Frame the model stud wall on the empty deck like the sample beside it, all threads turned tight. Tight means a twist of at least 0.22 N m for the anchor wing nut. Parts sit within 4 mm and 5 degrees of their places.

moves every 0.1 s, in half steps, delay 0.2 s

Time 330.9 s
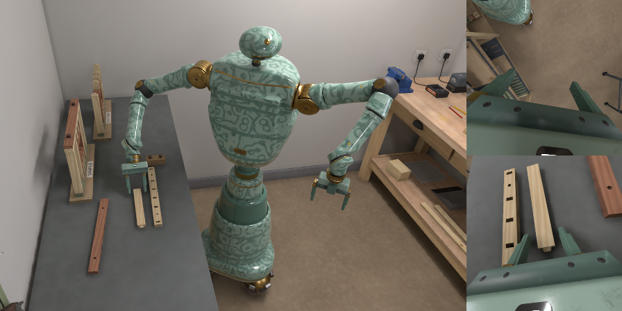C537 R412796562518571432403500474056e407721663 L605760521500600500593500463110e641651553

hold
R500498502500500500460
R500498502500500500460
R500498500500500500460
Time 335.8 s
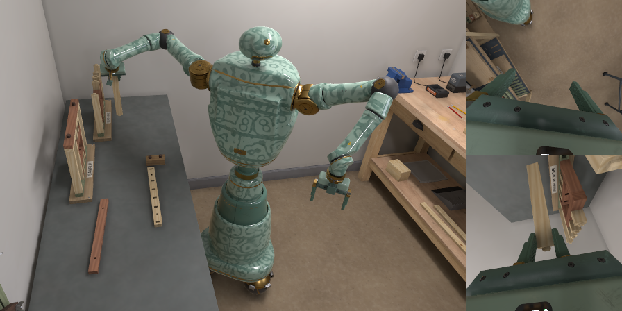C537 R361726691485575564403502475031e426675701 L605760521500600500593500463110e641651553

R437524476
R464520485
R483514493
R492510497
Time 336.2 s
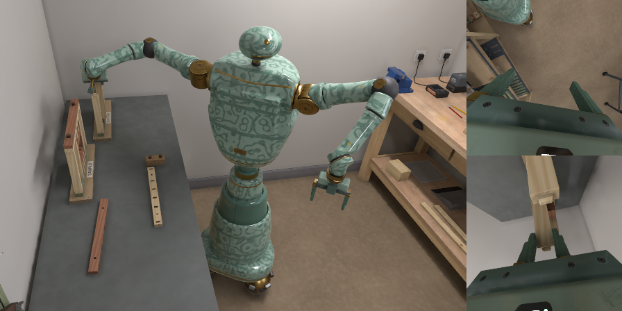C537 R344731685485571569403502477031e412681687 L605760521500600500593500463110e641651553

R496508497
R498506498
R500506500
R500506500
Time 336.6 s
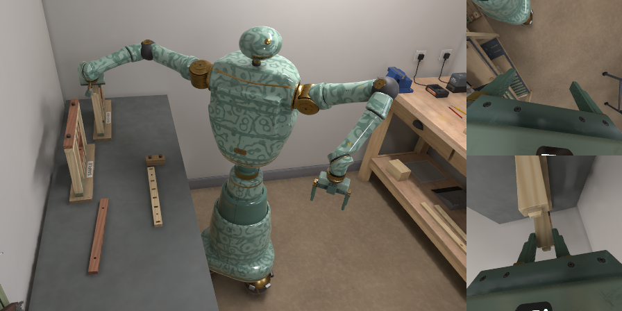C537 R341733684484571569403501476031e411682685 L605760521500600500593500463110e641651553

R500504500
R500502500
R500502500
hold
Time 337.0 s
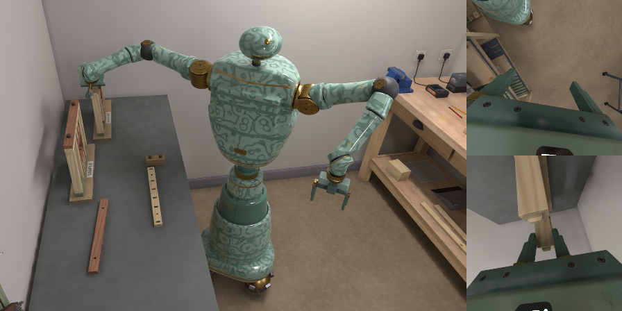C537 R341735684484571569403501476031e410682685 L605760521500600500593500463110e641651553

hold
R499502504
R499504508
R496504511
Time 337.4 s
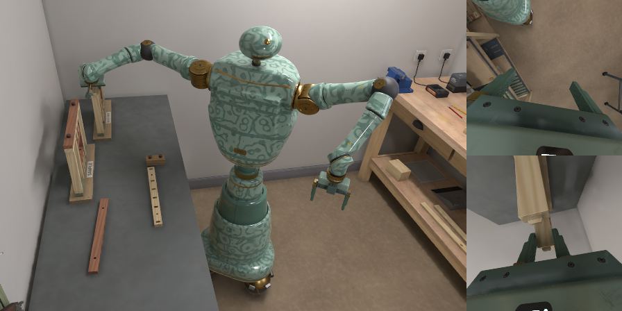C537 R341735684484571569403501476031e410682685 L605760521500600500593500463110e641651553

R496506511
R496508509
R496508509
R499508506
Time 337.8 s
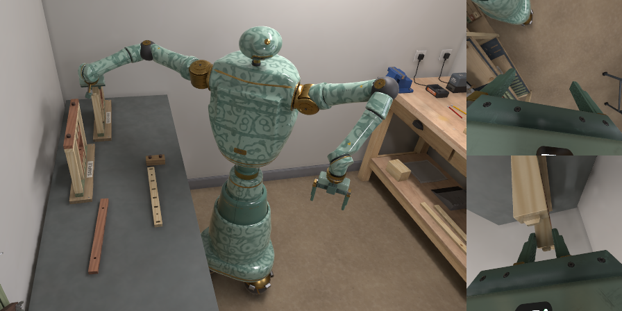C537 R341737686484571569403501476031e410682685 L605760521500600500593500463110e641651553

R500510502
R500512500
R500512500
R502512500
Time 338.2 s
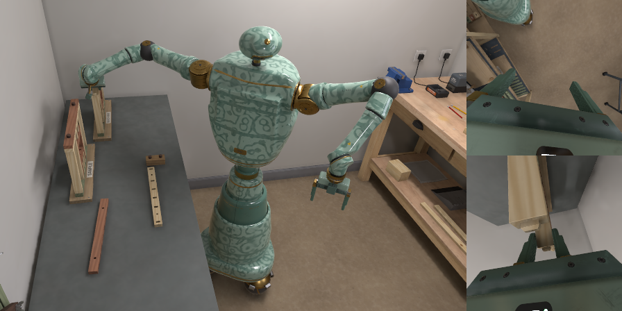C537 R340739688484571569403501476031e410683685 L605760521500600500593500463110e641651553

R502512500
hold
R500502500
hold
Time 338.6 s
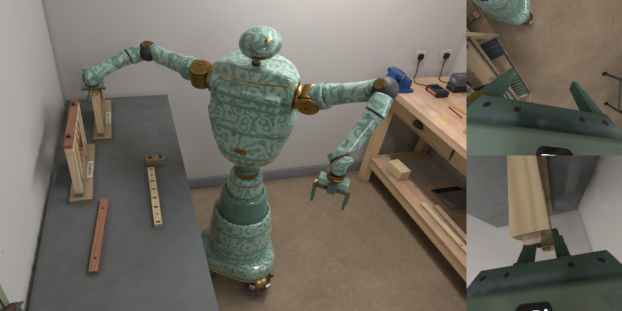C537 R340742688483570569403500476031e410683685 L605760521500600500593500463110e641651553

hold
R500500500
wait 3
R500500500500500500513
hold
hold
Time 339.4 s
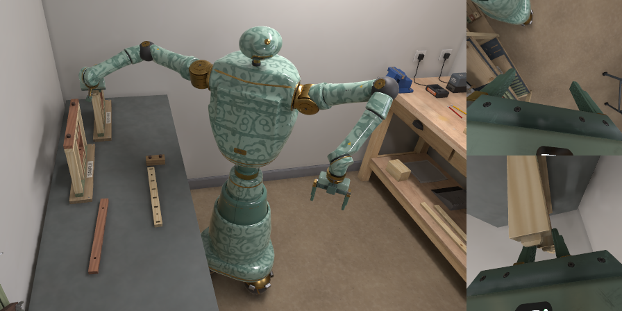C537 R340742688483570569403500476031e410683684 L605760521500600500593500463110e641651553

R502494502
R502486500
R502472500
R500458500500500500512
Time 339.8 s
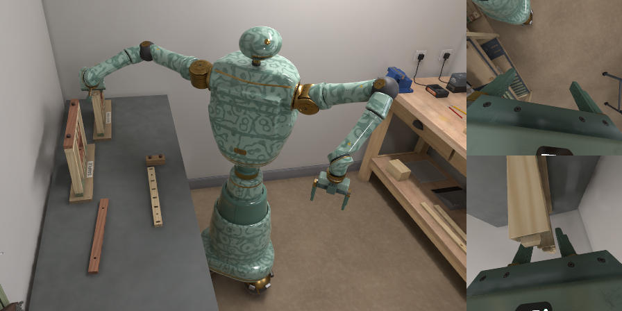C537 R340741688483570569403500476044e410683685 L605760521500600500593500463110e641651553

R503442494500494500500
R511432484498486500500
R525446462498474500500e526488533
R539472440498464498500e525492531
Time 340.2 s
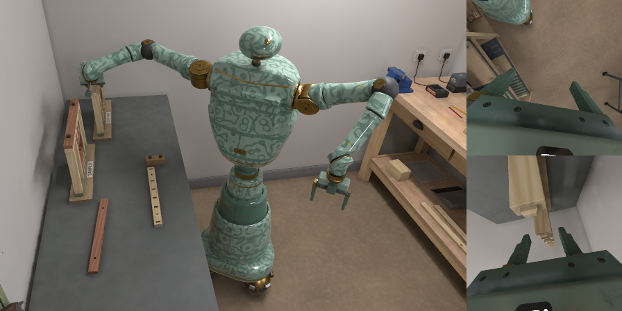C537 R340733687482571569403500474056e411681686 L605760521500600500593500463110e641651553

R549500421496456497500e527494531
R555520412496448497500e525502529
R555530412496442497500
R552534416495440495500
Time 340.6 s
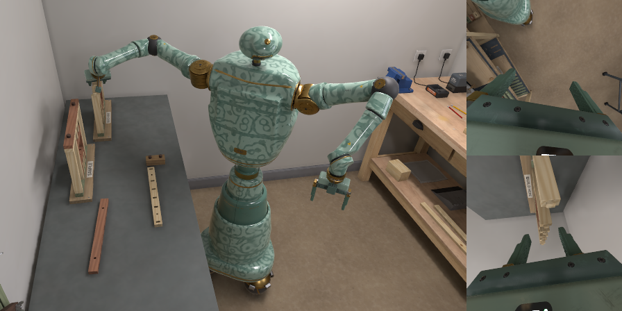C537 R348726675466572560413500451056e417679693 L605760521500600500593500463110e641651553

R549536420495442493500
R547536421497442493500e517518519
R546536425497440493500e519522520
R546536427497440493500e519520520
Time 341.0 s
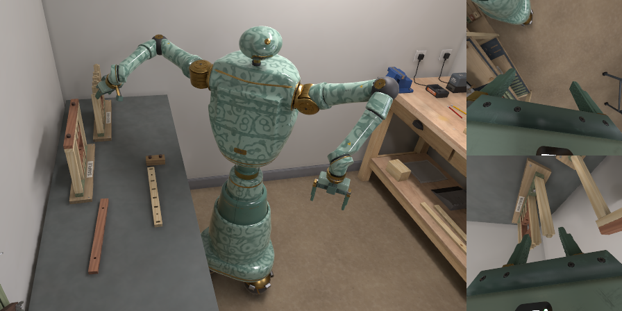C537 R359732657446574539442500419056e422680699 L605760521500600500593500463110e641651553

R545534429497440493500e516516513
R545534429497440493500e514516511
R545534431499442494500e510514510
R547534433499442494500e509512508
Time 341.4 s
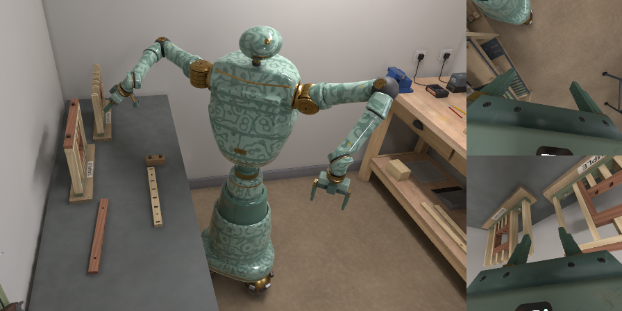C537 R368739641437577512482501402056e426684702 L605760521500600500593500463110e641651553

R547534433499440494500e507510507
R549534434499440494500e502508502
R549534434501440494500e491502492
R549536434501440494500e484504485
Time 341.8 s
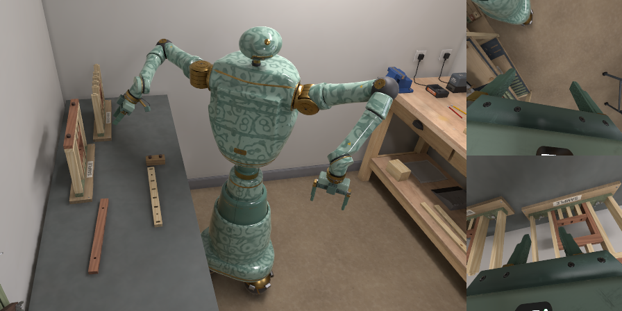C537 R378746626441579485526501403056e427687704 L605760521500600500593500463110e641651553

R551536434503440494500e479502484
R553534434503440494500
R555536435503442494500
R555536433503442496500
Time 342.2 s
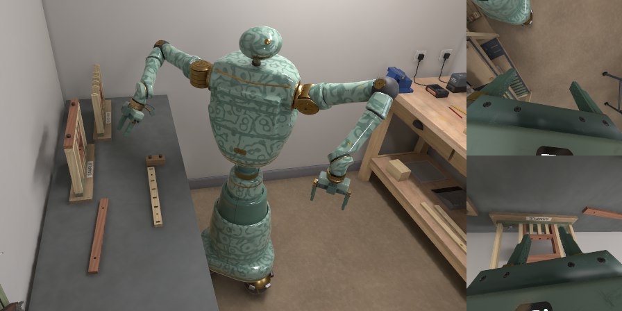C537 R389754612456582463565501424056e424687701 L605760521500600500593500463110e641651553

R557538433503440496500
R559538432505440497500
R562540428505442497500
R567542425504442499500
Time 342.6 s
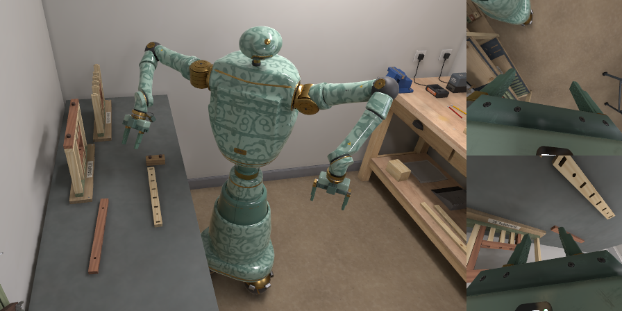C537 R401762597477584450591500459056e415687691 L605760521500600500593500463110e641651553

R569546421504444499500
R570546419504448499500
R563544424504460501500
R555538435502472500500
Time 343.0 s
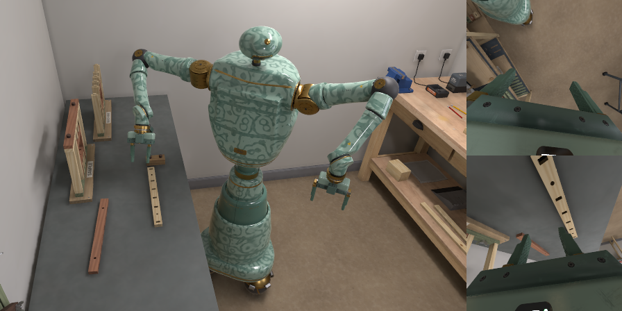C537 R415771581501586448600500501056e403690672 L605760521500600500593500463110e641651553

R544528449500484500500e488516423
R531520463e494512442
R516512477
R508506489
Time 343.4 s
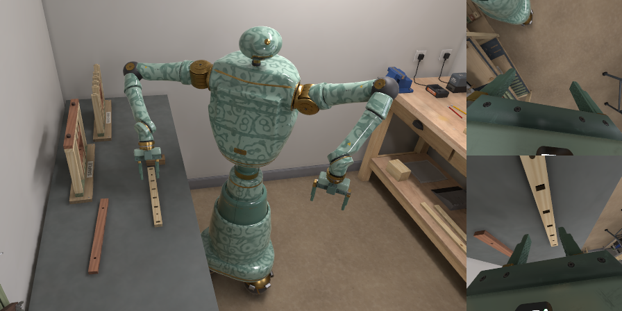C537 R427780566512587452597500524056e398696652 L605760520500600500593500463110e641651553

R505502495
R503502496
R503502496
R503502496
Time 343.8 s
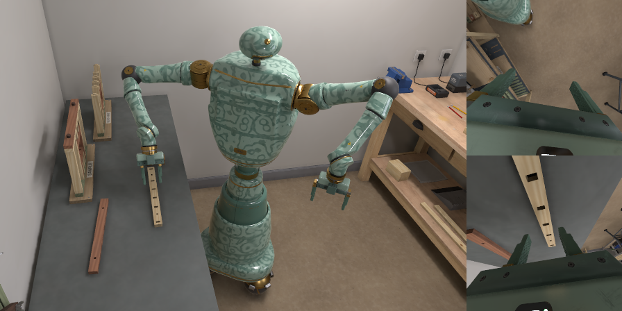C537 R429782562512587451597500524056e398697647 L605760521500600500593500463110e641651553

hold
R502500498
hold
hold
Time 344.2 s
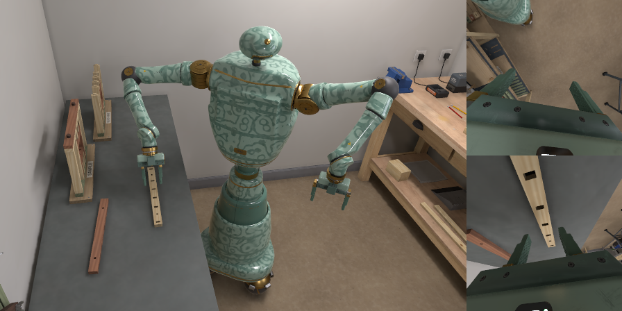C537 R430782561512587451597500524056e398698646 L605760521500600500593500463110e641651553

hold
R500514502
R502530500
R502546500
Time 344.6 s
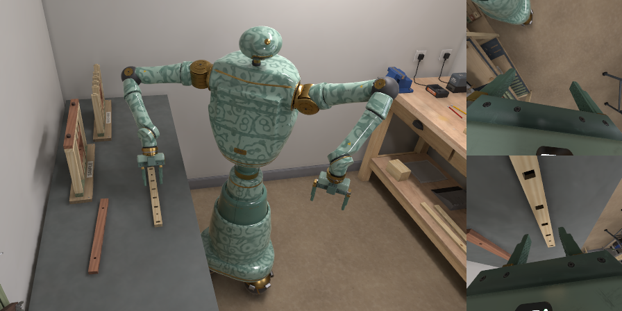C537 R430783561512586451597500524056e398698645 L605760521500600500593500463110e641651553

R502552500
R502546500
R500532502
R500518502
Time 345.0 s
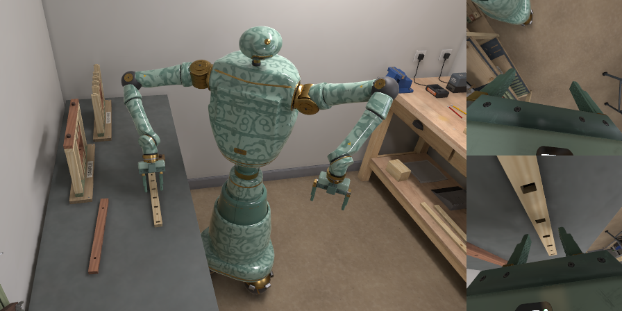C537 R431793561513587451597500524056e398702642 L605760521500600500593500463110e641651553

R500510500
hold
hold
R500498500500500500460
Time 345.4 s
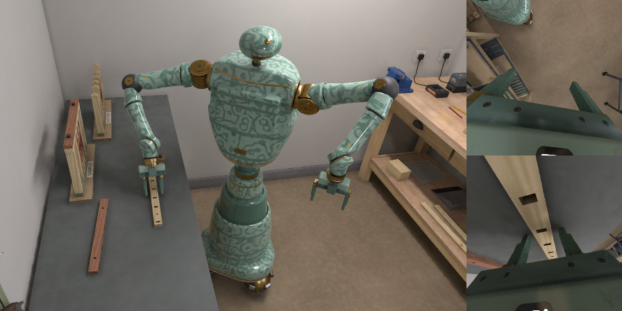C537 R430797561512586451597500524056e399704640 L605760521500600500593500463110e641651553

R500498500500500500460
R500500500500500500460
R500500502500500500490
R500500502500500500490
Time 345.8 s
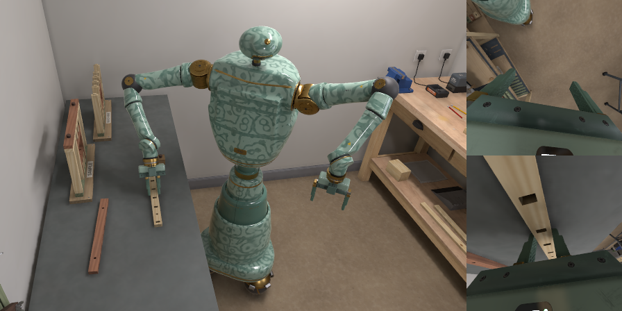C537 R430797561512586451597500524031e399704640 L605760521500600500593500463110e641651553

R500500500500500500490
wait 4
R500492500
R500482502
R497466508
R493454517
R482436533
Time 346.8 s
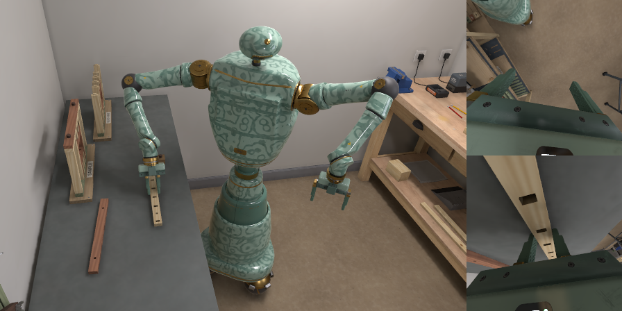C537 R430795561512587451597500524031e398704641 L605760521500600500593500463110e641651553

R473424550
R465416561
R461412568
R460412572502498500500
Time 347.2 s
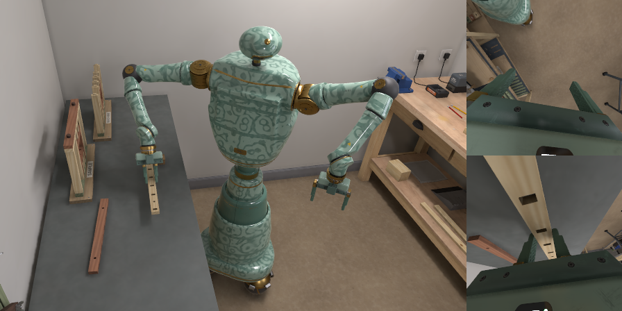C537 R426782568512587451597500524031e398696653 L605760520500600500593500463110e641651553

R458414576e545480612
R455418577504498501500e554488603
R457424582
R454428585502498500500
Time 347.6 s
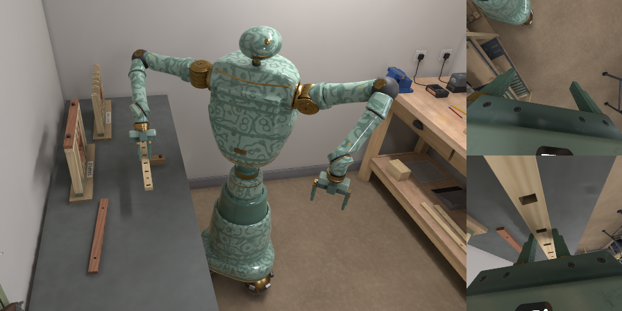C537 R417763584512587452597501525031e406689678 L605760521500600500593500463110e641651553

R452430587502498500500
R451436591504502501500e563490564
R451440593504510501500e566490561
R453448591502528500500e570484553
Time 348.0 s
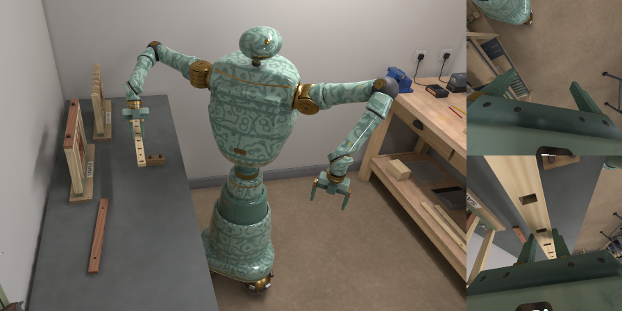C537 R408747602512588454596501526031e419686696 L605760521500600500593500463110e641651553

R456456587502548500500e574478550
R461464580502560500500e572476542
R466472575502562500500e569474535
R469478570500560500500
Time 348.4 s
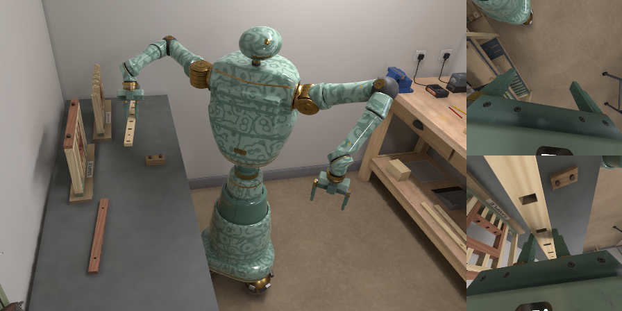C537 R398736621502589454600501506031e435683708 L605760521500600500593500463110e641651553

R474482564500558500500
R480486551500548500500e544486514
R487490538500536500500e528550515
R490492533500532500500e512634510
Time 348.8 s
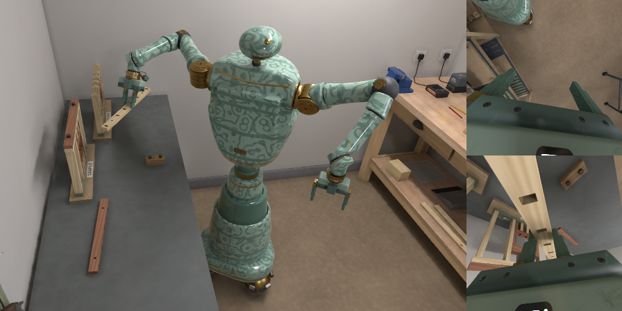C537 R391731637482589458592500462031e449677715 L605760521500600500593500463110e641651553

R488494534500532500500e496684489 Le498500498
R488496534500534500500e480690456
R488496532502534500500e469670433
R488494532502536500500e465634423
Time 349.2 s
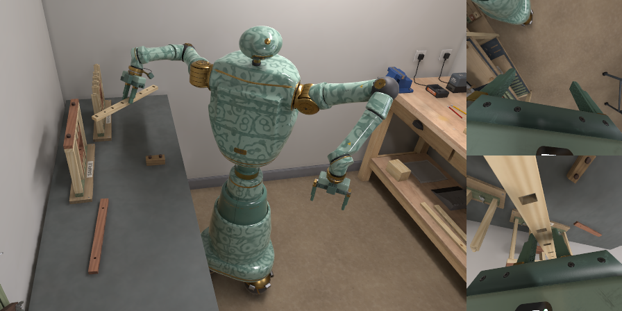C537 R389729645472589463579500439031e453700716 L605760521500600500593500463110e641651553

R486494542502544500500e464606418
R484492552502552500500e468576429
R479490557502556502500e481534462
R477488557502558502500e494500497
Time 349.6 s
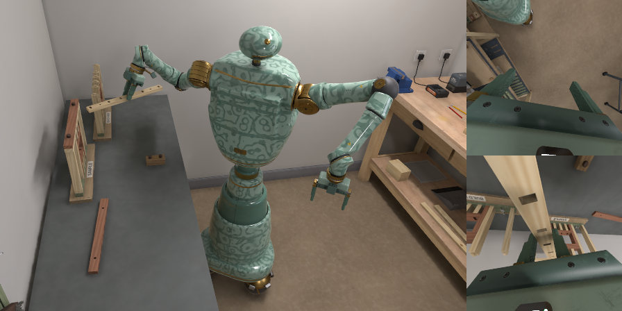C537 R387728653462589473557500418031e447731700 L605760521500600500593500463110e641651553

R479490559502560502500
R481492562502560502500
R479492561500560502500e511456539
R475492558500560502500e511438549
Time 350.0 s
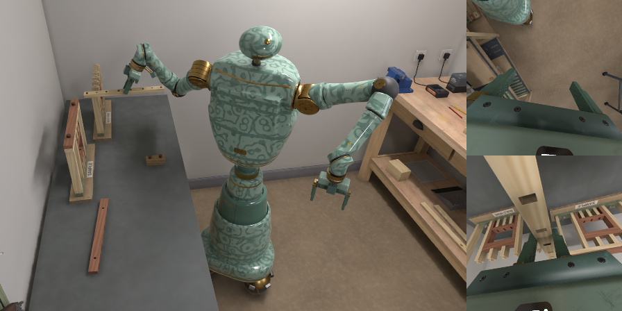C537 R382726666454588492517500401031e445734697 L605760521500600500593500463110e641651553

R473492558502560502500e509420550
R472490556502558502500e503422541
R468490555502558502500e487430524
R464492552502560502500e475438512
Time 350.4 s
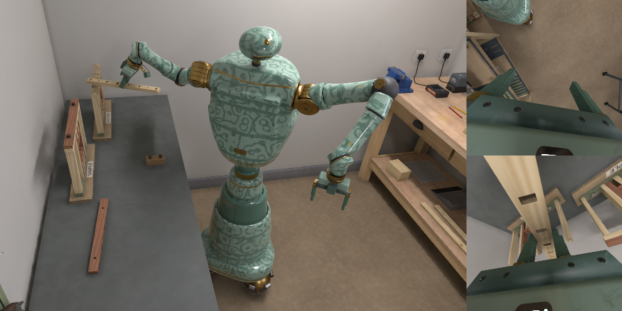C537 R377725679455588514471500404031e447721707 L605760521500600500593500463110e641651553

R460492552502560502500e469440504
R456490551502558502500e465426502
R448490550502558502500
R442490548502558502500
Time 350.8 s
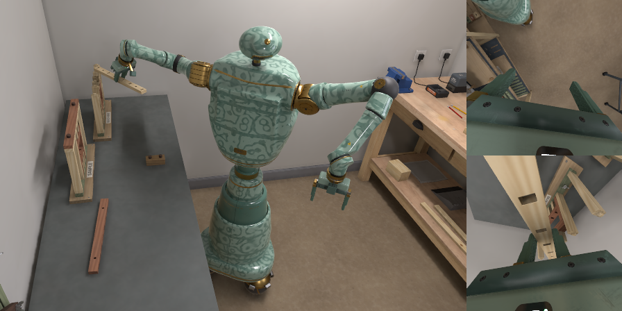C537 R369724690464587533432500426031e443706710 L605760521500600500593500463110e641651553

R432494549502556502500
R422496551502550502500
R427502546500532502500
R438508538500512502500
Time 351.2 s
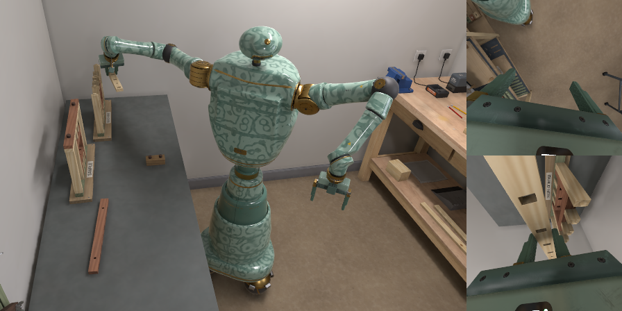C537 R357722701482587546407500462031e431692706 L605760521500600500593500463110e641651553

R459514525
R479516513
R493514503
R498510500
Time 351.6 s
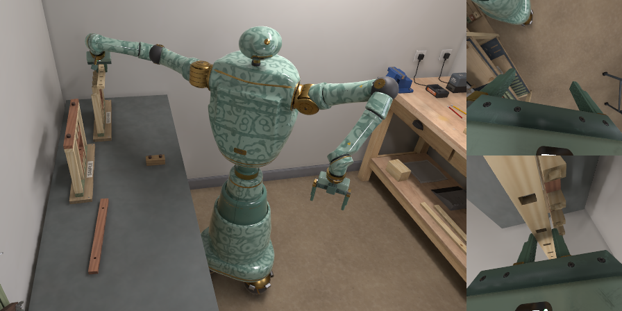C537 R344724710489587548403500477031e420691697 L605760521500600500593500463110e641651553

R500506500
R500506500
R500506498
R500506498
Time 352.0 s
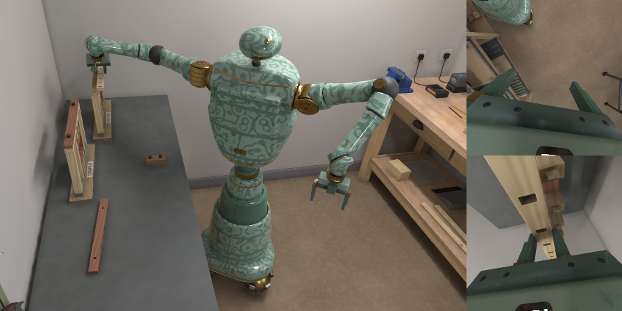C537 R343727710488587548403499476031e420692697 L605760521500600500593500463110e641651553

hold
R502502500
hold
hold
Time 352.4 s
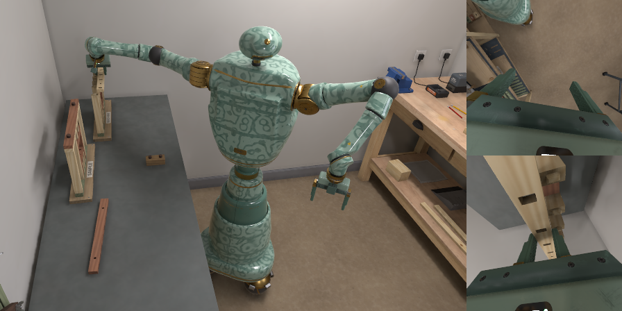C537 R342728710488587548403499476031e420693697 L605760521500600500593500463110e641651553

R494500499
R486500497
R480502496
R478504498
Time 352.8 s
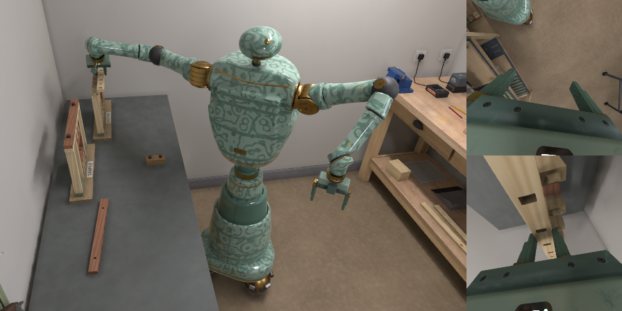C537 R342728710488587548403499476031e419693696 L605760521500600500593500463110e641651553

R478502496
R480502496500498500500
R482504497
R486504497
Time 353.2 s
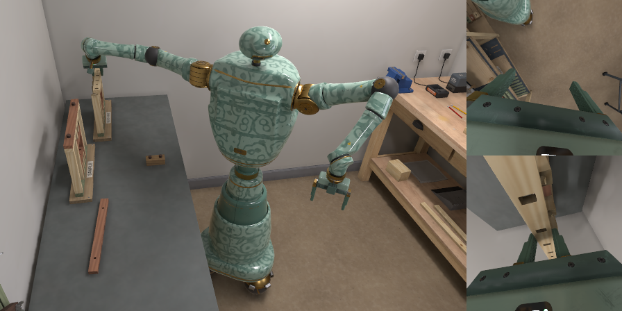C537 R338729709488587548403500477031e416692692 L605760521500600500593500463110e641651553

R492504499
R498504500
R500508500
R502512500
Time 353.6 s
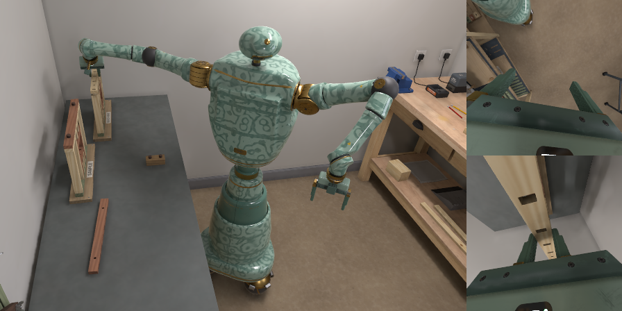C537 R335730709488587548403500476031e413691689 L605760521500600500593500463110e641651553

R502512500
R500512500
hold
hold
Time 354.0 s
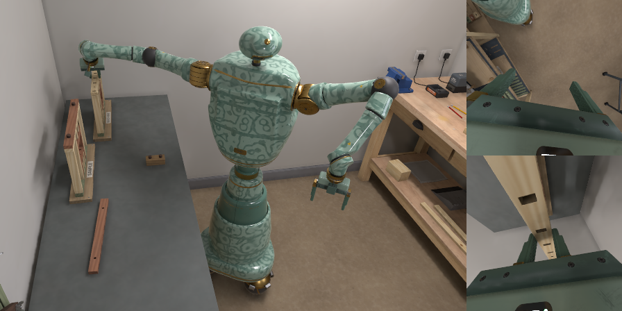C537 R335733709488587548403500476031e413692690 L605760521500600500593500463110e641651553

hold
R500500500
R500500500
hold
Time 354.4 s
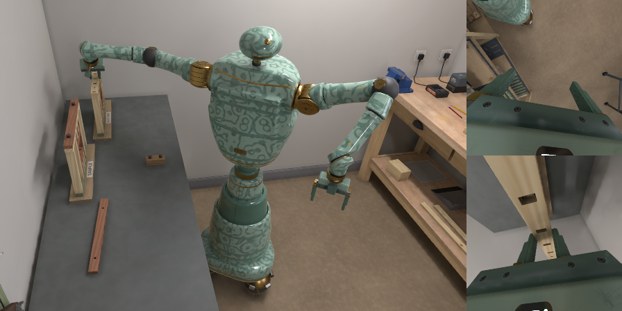C537 R335733709488587548403500476031e413692690 L605760521500600500593500463110e641651553

hold
R500500500500500500513
hold
hold
hold
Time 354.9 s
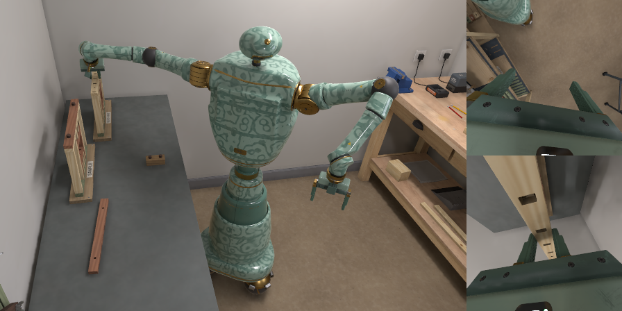C537 R335733709488587548403500476032e413692690 L605760521500600500593500463110e641651553

hold
R500494502
R500488500
R503474494
R506460487500500500512
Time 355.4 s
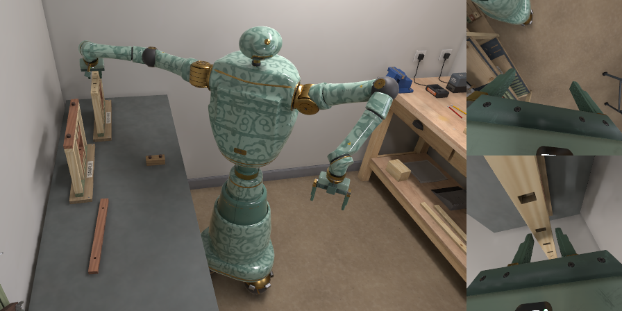C537 R334733709488587548403500476044e413692689 L605760521500600500593500463110e641651553

R512444470498492500500
R518434446496482499500
R523428427494470497500
R528428416495460495500e512494512
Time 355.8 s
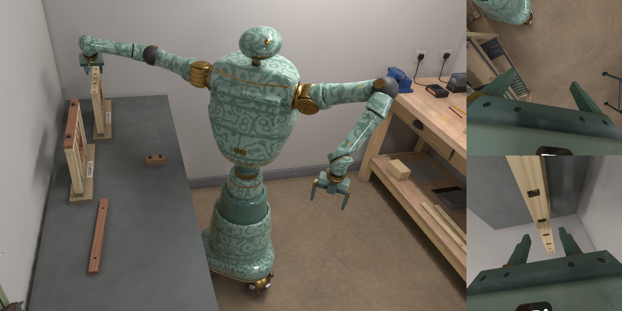C537 R336723704485587546404499471056e414690690 L605760521500600500593500463110e641651553

R532442404493452495500
R535458397491446494500e512480514
R537480395492442490500e512482512
R537500395492442488500e505500505
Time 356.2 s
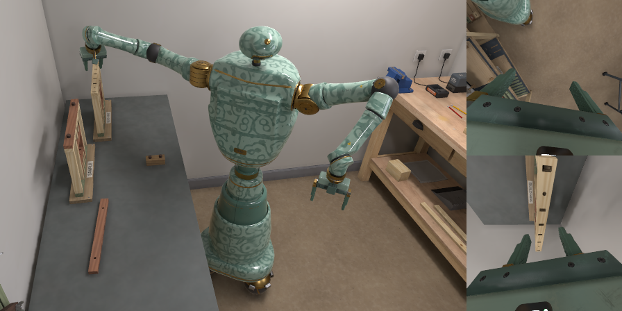C537 R342709685474590536418499443056e416688693 L605760521500600500593500463110e641651553

R535514397490442488500e500516500
R534524401492442488500e495518495
R535530407494440487500e493520493
R535534411494440487500
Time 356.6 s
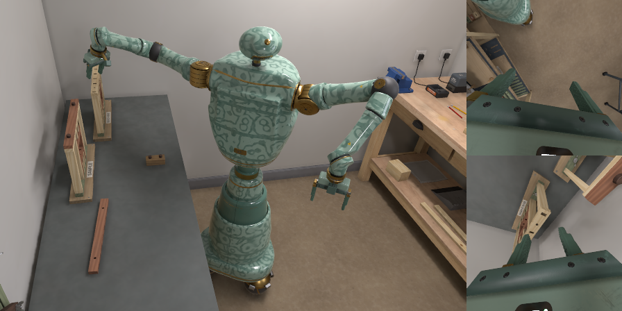C537 R350709662469593518449500414056e418688695 L605760521500600500593500463110e641651553

R534538415494440487500
R533542417496442487500
R533546419498442487500e483518481
R532548423500442488500e484520477 Le500502500
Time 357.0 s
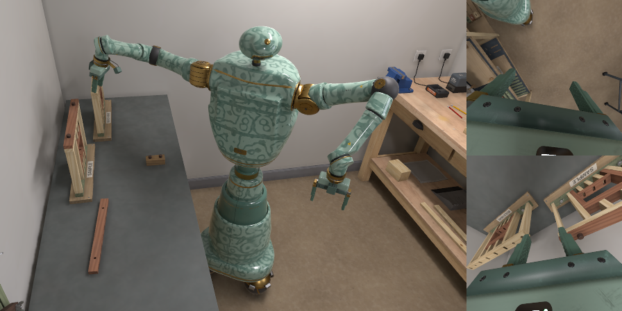C537 R357717644472596503491500400056e416692693 L605760521500600500593500463110e641651553

R532550426502440488500e484514477
R531552428502440488500e482506474
R533560431504442489500e481506470
R531564432504442489500e479502468
